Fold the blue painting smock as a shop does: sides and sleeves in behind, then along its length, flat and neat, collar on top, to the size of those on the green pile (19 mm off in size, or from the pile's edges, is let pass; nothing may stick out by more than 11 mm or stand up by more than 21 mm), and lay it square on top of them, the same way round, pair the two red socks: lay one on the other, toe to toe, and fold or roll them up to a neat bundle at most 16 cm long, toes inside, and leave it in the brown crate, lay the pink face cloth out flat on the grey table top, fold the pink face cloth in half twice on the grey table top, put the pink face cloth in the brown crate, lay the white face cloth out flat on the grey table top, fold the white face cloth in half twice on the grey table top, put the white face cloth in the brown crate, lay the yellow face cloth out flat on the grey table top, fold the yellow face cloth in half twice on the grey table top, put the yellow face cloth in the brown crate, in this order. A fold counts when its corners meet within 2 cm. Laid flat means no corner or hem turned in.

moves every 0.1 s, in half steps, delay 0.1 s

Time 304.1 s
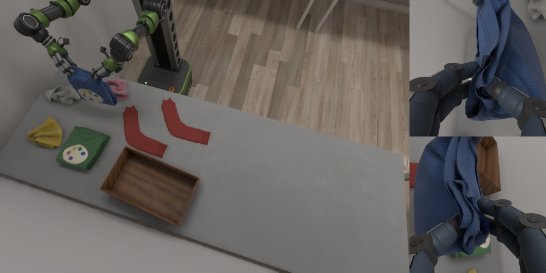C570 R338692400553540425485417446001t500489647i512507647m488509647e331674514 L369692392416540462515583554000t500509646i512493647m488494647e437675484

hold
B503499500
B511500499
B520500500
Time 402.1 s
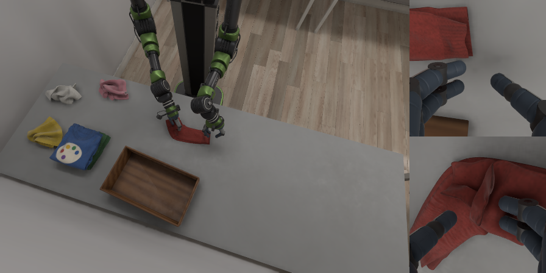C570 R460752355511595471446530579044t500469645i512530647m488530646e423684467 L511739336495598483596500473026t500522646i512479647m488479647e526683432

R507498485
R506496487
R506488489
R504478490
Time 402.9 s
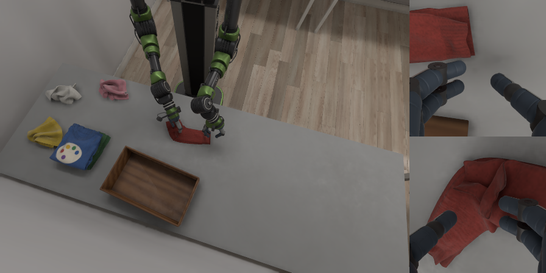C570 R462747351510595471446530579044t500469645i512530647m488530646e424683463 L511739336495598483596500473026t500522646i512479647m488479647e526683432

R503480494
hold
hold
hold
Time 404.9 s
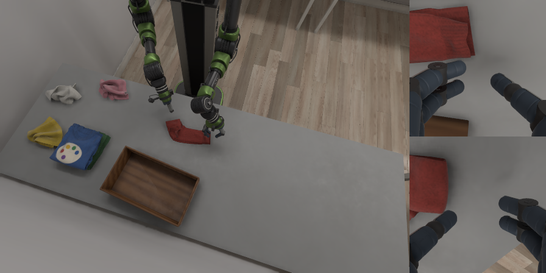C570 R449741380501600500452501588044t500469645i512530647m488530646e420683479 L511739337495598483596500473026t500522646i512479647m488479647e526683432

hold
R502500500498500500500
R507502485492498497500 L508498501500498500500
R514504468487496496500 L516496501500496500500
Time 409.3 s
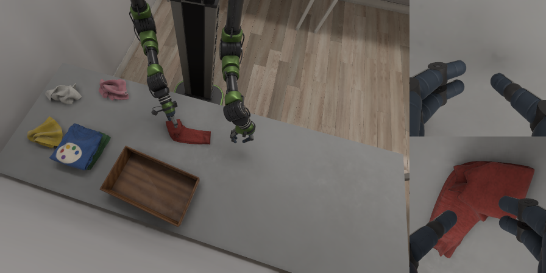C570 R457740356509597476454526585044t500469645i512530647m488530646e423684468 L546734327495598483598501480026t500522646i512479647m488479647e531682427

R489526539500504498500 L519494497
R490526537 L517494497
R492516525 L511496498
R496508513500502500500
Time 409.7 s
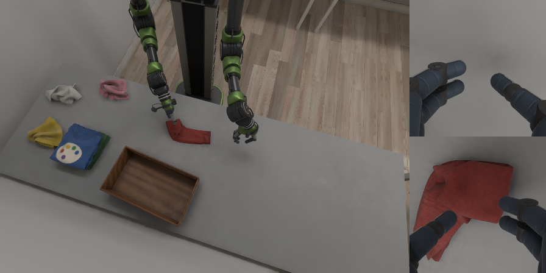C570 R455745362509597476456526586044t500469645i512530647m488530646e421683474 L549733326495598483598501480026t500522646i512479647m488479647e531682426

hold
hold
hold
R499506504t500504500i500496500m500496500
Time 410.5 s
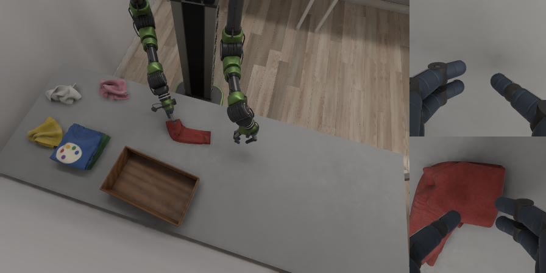C570 R454748364509597476457526587035t500474645i512526647m488526646e421683475 L549733326495598483598501480026t500522646i512479647m488479647e531682425

R497520508t500506498i500495499m500496499
R497518506500502500500t500502500i500498500m500498500
R497518504t500505499i500496499m500497499
R500518502t500508498i500493498m500493499
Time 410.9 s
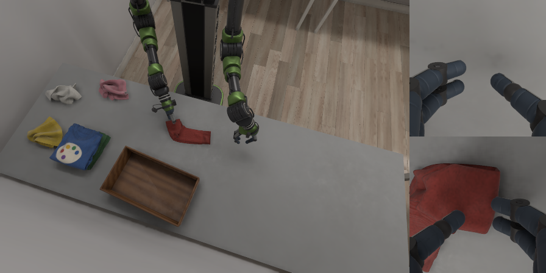C570 R454752365509597476458526587027t500478645i512522646m488522646e421683475 L549733326495598483598501480026t500522646i512479647m488479647e531682425

R500516502t500499501i500500501m500500501
R500516502i500502501m500501501
R500516502
R500516502
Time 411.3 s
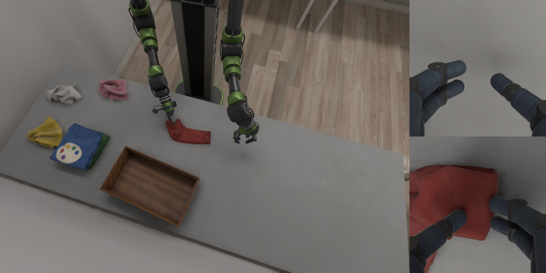C570 R454755365509597476458526587025t500479645i512521647m488521646e421683475 L549733326495598483598501480026t500522646i512479647m488479647e531682425

R500518502
R500518500
R500516500
R500510502
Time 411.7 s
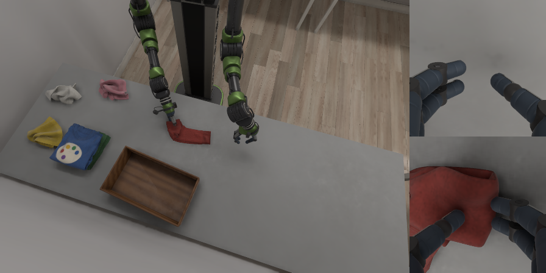C570 R454758365509597476458526587027t500478646i512522647m488522647e421683474 L549733326495598483598501480026t500522646i512479647m488479647e531682425

hold
Rt500499500
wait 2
R500500500t500505500i500495500m500495500
R502500498
R503498494t500505500m500495500
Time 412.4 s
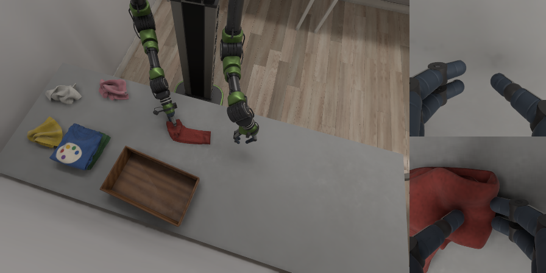C570 R454759365509597476458526587026t500477646i512521646m488521647e422683474 L549733326495598483598501480026t500522646i512479647m488479647e531682425

R503498494t500506500i500495500m500495500
R503498494t500506500i500495500m500495500
R503498494t500506500i500495500m500495500
R503498494t500506500i500495500m500495500
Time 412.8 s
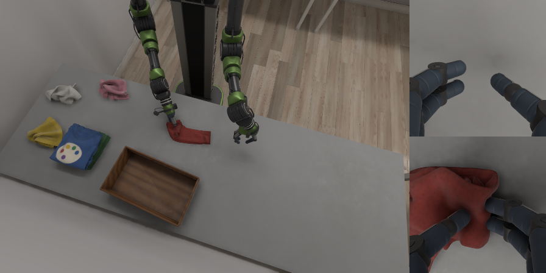C570 R454759363509597476458526587014t500484646i512515647m488515647e422683472 L549733326495598483598501480026t500522646i512479647m488479647e531682425

R503498494t500506500i500495500m500495500
R503498494t500506500i500494500m500495500
R503498494t500507500i500494500m500494500
R503498496t500507499i500493499m500494499
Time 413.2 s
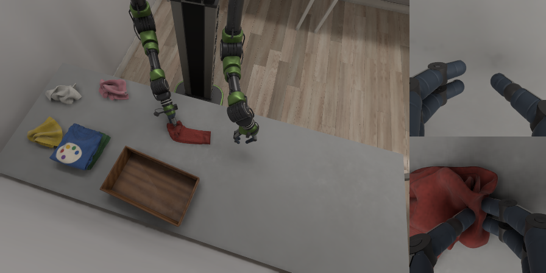C570 R455759362509597476458526587005t500489646i512512647m488511647e422683471 L549733326495598483598501480026t500522646i512479647m488479647e531682425

Rt500503499i500492499m500493499
Ri500491499m500492499
Ri500497498
Rt500506498i500495498m500496498
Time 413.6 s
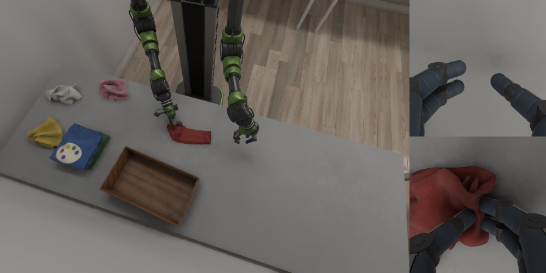C570 R455758362509597476458526587002t500489648i512508649m488508648e422684471 L549733326495598483598501480026t500522646i512479647m488479647e531682425

Rt500516493i500488495m500489495
Rt500526487i500481491m500482491
Rt500531481i500476487m500477487
Rt500530482i500476487
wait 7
R500492500504498501500
R500486498508496501500
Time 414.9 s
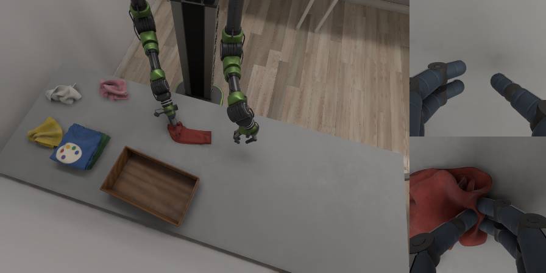C570 R455758362509597476458525587000t500492646i512507648m488507648e422684470 L549733326495598483598501480026t500522646i512479647m488479647e531682425

R503480496512494502500
R503480496513494504500
R503478496513494504500
R503478496513494504500
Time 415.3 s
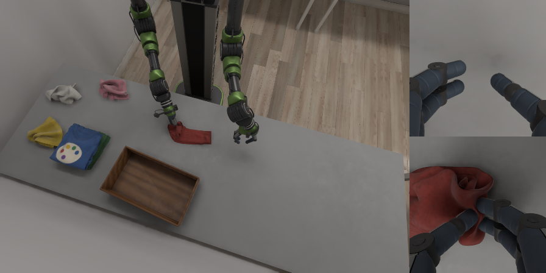C570 R455756361508598482455520587000t500492646i512507648m488507648e423684468 L549733326495598483598501480026t500522646i512479647m488479647e531682425

R503478496513490506500
R507480493515488509500
R510482492517486509500t500528483
R510482490516486511500
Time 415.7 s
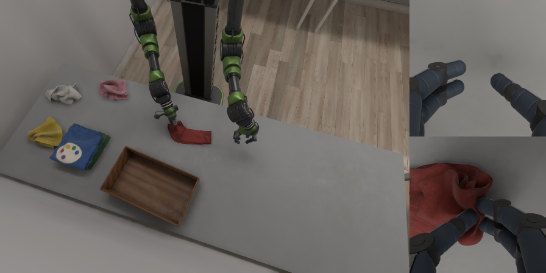C570 R456752360504600492449509585000t500492646i512507648m488507648e425683461 L549733326495598483598501480026t500522646i512479647m488479647e531682425

R510482490516484511500
R510482490516484511500
R510482490516484511500
R510484490516484511500
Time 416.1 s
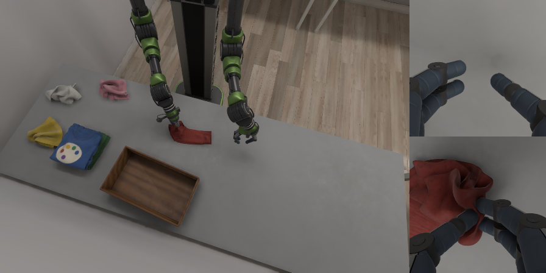C570 R458749358498600501442498581000t500492646i512507648m488507648e426683455 L549733326495598483598501480026t500522646i512479647m488479647e531682425

R510486490514484511500
R512490490514482513500
R512492488512480512500
R512492488512480512500
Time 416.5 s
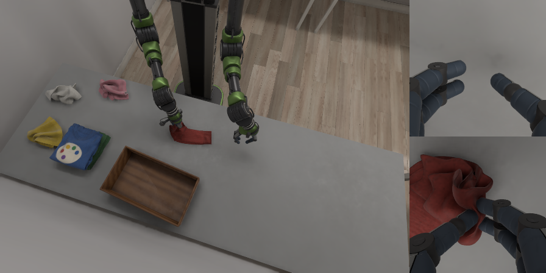C570 R460747356490599510434486574000t500493646i512507648m488507648e429681447 L549733326495598483598501480026t500522646i512479647m488479647e531682426

R512492490512480512500
R514492490512480514500
R512494490512480514500
R512494488512480512500
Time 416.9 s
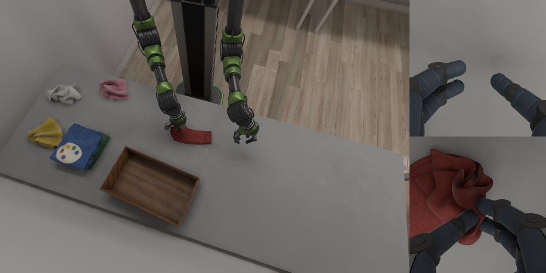C570 R462746354479597516426474562000t500493646i512506647m488507648e434678437 L549733326495598483598501480026t500522646i512479647m488479647e531682426

R512494488512480512500
R512492490510482512500
R507494495507488509500
R502496498503494505500
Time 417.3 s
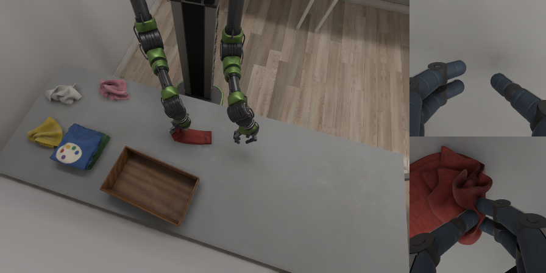C570 R464745352471594519422465552000t500493646i512506647m488507648e437675431 L549733326495598483598501480026t500522646i512479647m488479647e531682426

L499498504
hold
hold
hold
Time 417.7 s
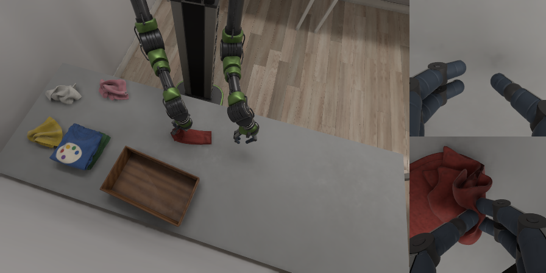C570 R464745352468593520422462550000t500493646i512506647m488507648e438674429 L549733326495598483598501480026t500522646i512479647m488479647e531682426

hold
R505500495502494502500
R510502488503488505500
R513504482503484505500
R514504480503484507500
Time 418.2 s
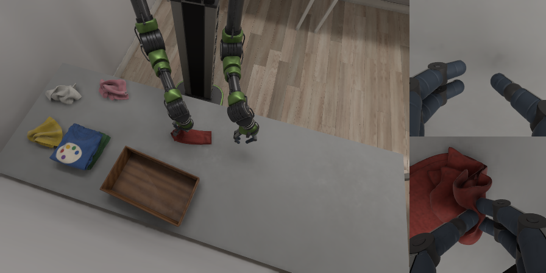C570 R466746349465592520420460545000t500493646i512506647m488507648e440672426 L549733326495598483598501480026t500522646i512479647m488479647e531682426

R514504480503484507500
R513502482503484507500
R511504486501486504500
R511506486500488502500
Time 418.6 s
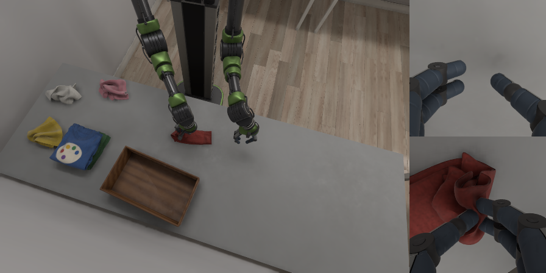C570 R468746346460590518418456537000t500493645i512506647m488507648e443668421 L549733326495598483598501480026t500522646i512479647m488479647e531682426

R508508487500490500500
R508510489500490500500
R508510489500490502500
R508510489500490502500
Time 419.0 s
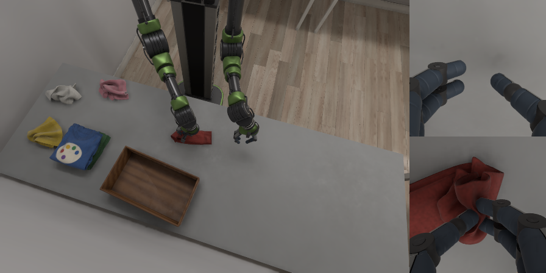C570 R470748343458589516416455531000t500493645i512506647m488507648e445665417 L549733326495598483598501480026t500522646i512479647m488479647e531682426

R505504493
hold
hold
R498498502
hold
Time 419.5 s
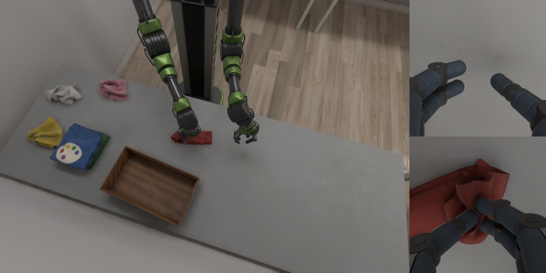C570 R471749342457589514416455528000t500493645i512506647m488507648e447662414 L550733326495598483598501480026t500522646i512479647m488479647e531682426

hold
R500502498
R501504496500498500500
R501506494500496500500
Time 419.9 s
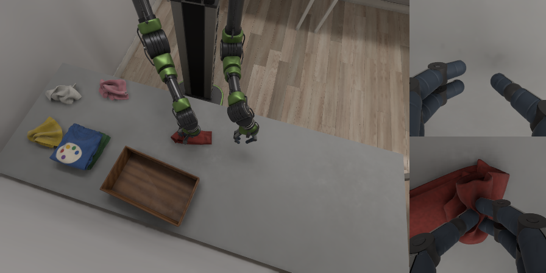C570 R471749342457589514415455528000t500493645i512506647m488507648e447662413 L549733326495598483598501480026t500522646i512479647m488479647e531682426

R499508494500496500500
R499508494500496500500
R499506496500496500500
R498504498
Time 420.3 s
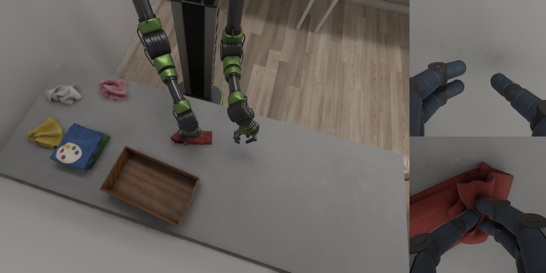C570 R471751340456589513415454526000t500493645i512506647m488506647e448659410 L549733326495598483598501480026t500522646i512479647m488479647e531682426

hold
hold
hold
hold
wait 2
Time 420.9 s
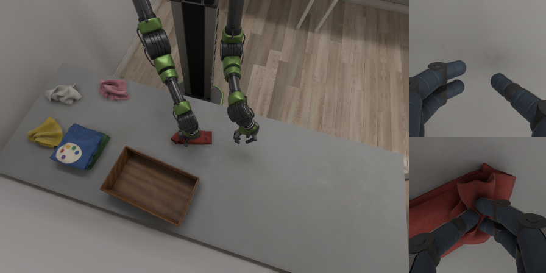C570 R471752339456589513415454525000t500493645i512506647m488506647e449658409 L549733326495598483598501480026t500522646i512479647m488479647e531682426

R497498504
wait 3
Rt500526484i500478488m500478488
R502496502t500517490i500486492m500486492
Rt500499497i500503497m500503497
R502496502t500486500i500514499m500514499
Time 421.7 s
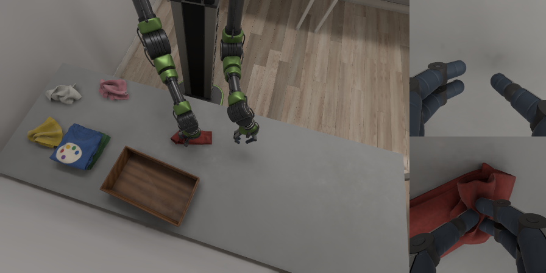C570 R471752339456589513415454525000t500493645i512506647m488507647e449658409 L549733326495598483598501480026t500522646i512479647m488479647e531682426

R502498502t500483501i500516500m500515500
Rt500483502i500516501m500515501
R502498502t500493500i500507500m500507500
R502496502i500502500m500502500
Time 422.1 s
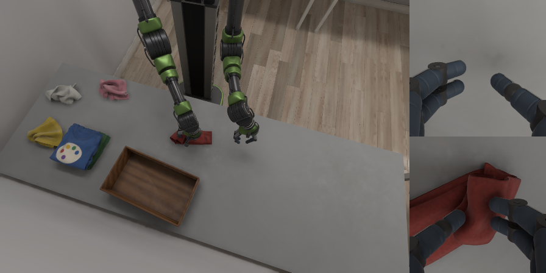C570 R472752339456589513415454525029t500476646i512522647m488522647e449657409 L549733326495598483598501480026t500522646i512479647m488479647e531682426

R502496502t500501500i500499500m500499500
R502496502t500501500
R502498502
R502498502
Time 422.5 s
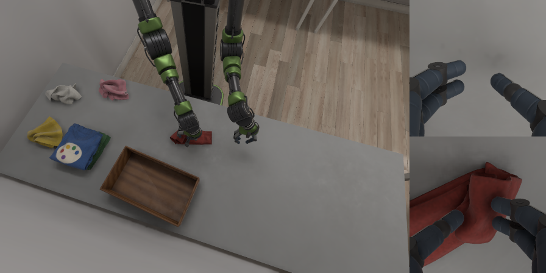C570 R472751339456589513415454525029t500476645i512522646m488522647e450657408 L549733326495598483598501480026t500522646i512479647m488479647e531682426

hold
R500496502
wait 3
R504494501 L493500503
R510490500 L489500504
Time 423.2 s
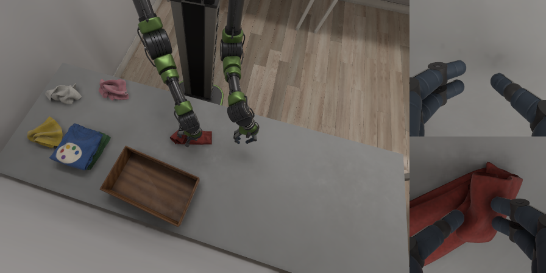C570 R473751339456589513415454525028t500477645i512522646m488522647e450657408 L549733326495598483598501480026t500522646i512479647m488479647e531682426

R512486500 L487502506
R512486502 L485502506
R505478505499500496500 L485502507502500500500
R499468508497500491500 L482502509
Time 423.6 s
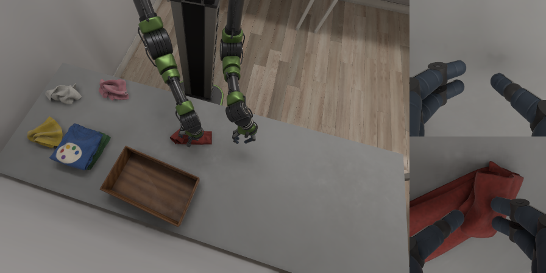C570 R475750338456589513415454525028t500477645i512522646m488522647e451656408 L548734327495598483598501480026t500522646i512479647m488479647e531682426

R492462511496500487500 L482502509502500498500
R492458511496500487500 L480502511502500498500
R492458511496500487500 L480502509504500499500
R490460510496500487500 L478504510504500499500
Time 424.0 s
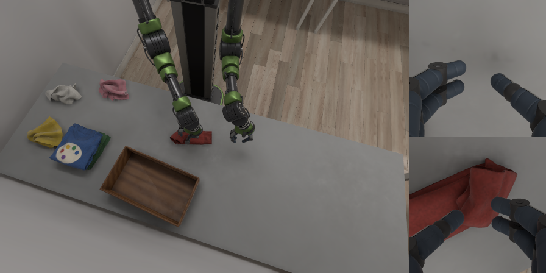C570 R475744339462592511412461526028t500477645i512522646m488522647e446663415 L545734328496599485598501480026t500522646i512479647m488479647e530682427

R473470516496500485500 L467508513504498499500
R455480523496500485500 L450514518506496499500
R442488529495500483500 L439518522506496499500
R440490532495500483500 L435518525507496497500
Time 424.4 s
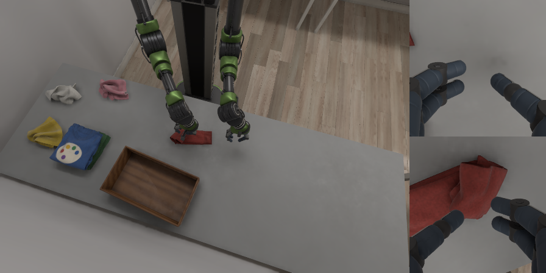C570 R471738342470595509409469527028t500477645i512522646m488522647e440670422 L539736330497599488598501481026t500522646i512479647m488479647e529682427

R440490532495500483500 L435518525507496497500
R440488530495500483500 L435518523508496499500
R440488528495500483500 L435520521508496499500
R440490528495500483500 L435520521508496499500
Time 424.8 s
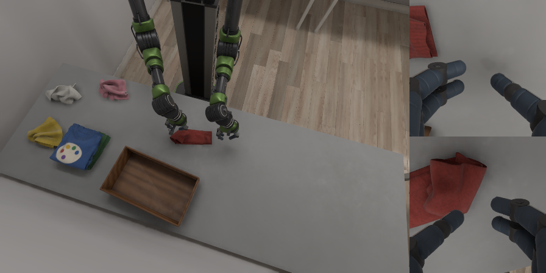C570 R460736347481598505406481528028t500477645i512522646m488522647e432676433 L527740334498600492599500484026t500522646i512479647m488479647e527682426

R440490530495500483500 L435520523508496499500
R440490530495500483500 L437518524506494499500
R440490530495500483500 L437518524506494499500
R445490527496500485500 L441518522506496499500
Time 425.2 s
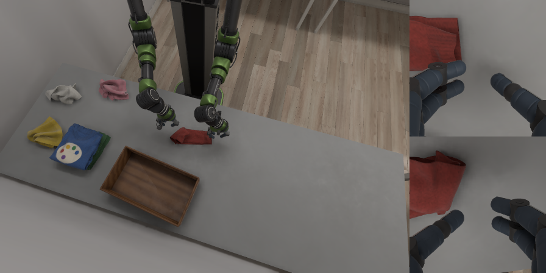C570 R450735351492600502404492528028t500477645i512522646m488522647e426680441 L516744338499600497599500487026t500522646i512479647m488479647e525681424

R462494520498500489500 L459512515506498499500
L480506509
hold
hold
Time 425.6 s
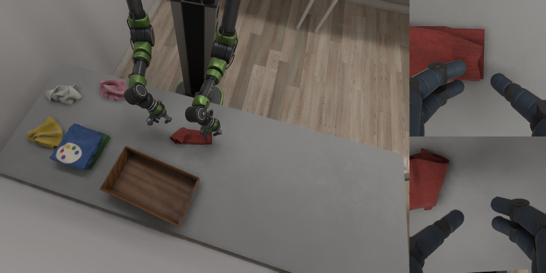C570 R443734355500600500404500528028t500477645i512522646m488522647e423681446 L508746340501600500599499489026t500522646i512479647m488479647e522681422

hold
hold
hold
R500498502 B506502503
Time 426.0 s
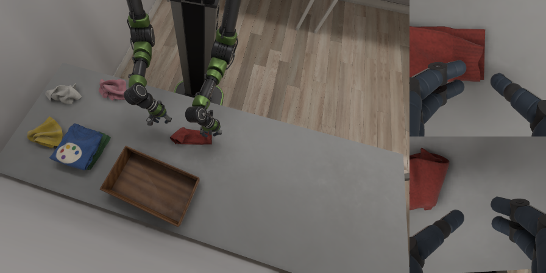C570 R443734355500600500404500528028t500477645i512522646m488522647e424681446 L508746340500600500599500489026t500522646i512479647m488479647e522681422

B517505508
B528509513
B537512517
B544515521
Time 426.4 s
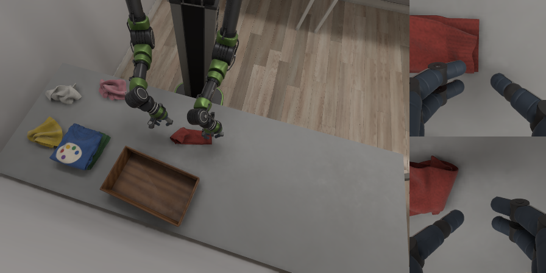C570 R446733348500600499403500526028t500477645i512522646m488522647e425681438 L511745335500600500600500491026t500522646i512479647m488479647e524681416

B549516523
B549516523
B547515522
B541514520
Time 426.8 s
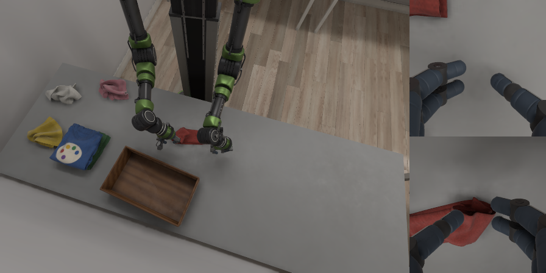C570 R457734323500600500402500519028t500477645i512522646m488522647e430681413 L523747314500600500600500498026t500522646i512479647m488479647e530681398

L499496508 B534511517
B524508512
B513504506
hold
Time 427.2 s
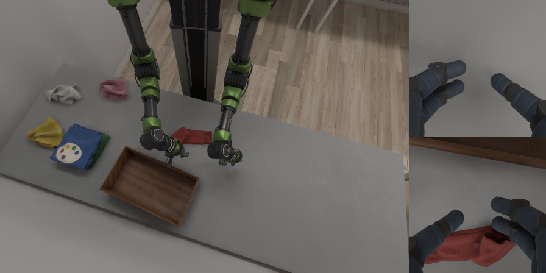C570 R467734305500600500401500514028t500477645i512522646m488522647e435681394 L533747300500600500600500503026t500522646i512479647m488479647e536681384

hold
hold
hold
hold
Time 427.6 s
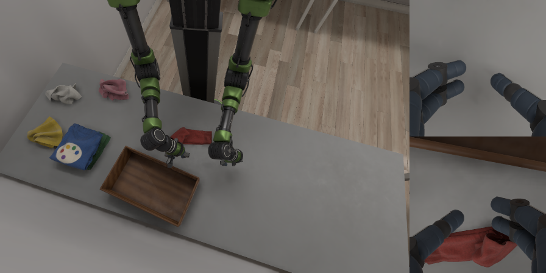C570 R466733306500600500401500514028t500477645i512522646m488522647e435681394 L533746301500600500600500503026t500522646i512479647m488479647e536681384

hold
hold
hold
hold
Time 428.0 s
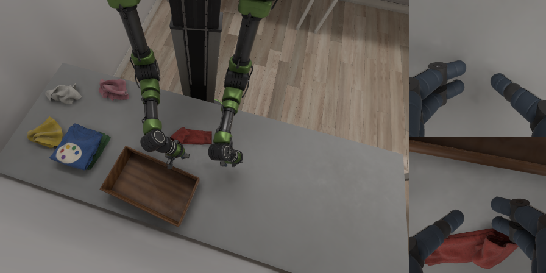C570 R467734305500600500401500514028t500477645i512522646m488522647e435681393 L533746300500600500600500503026t500522646i512479647m488479647e536681384

R523500522500498500500t500494500i500506500m500506500 L522486514496504501500
R544502540500496500500 L545474524491508503500
R560504555 L559466533489510502500
R565502560498496500500 L563464535489512502500
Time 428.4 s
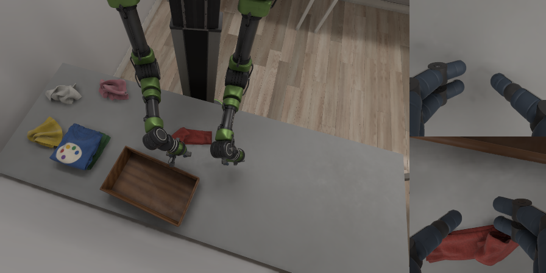C570 R470734308500600500401500513036t500473645i512526647m488526647e435681395 L536744302499600498600501501026t500522646i512479647m488479647e537682388

R565502560500494500500 L563464535489512502500
R563502558500494498500 L563464533487512502500
R563504558500494498500 L561466533487510502500
R563506558 L561466533490510500500
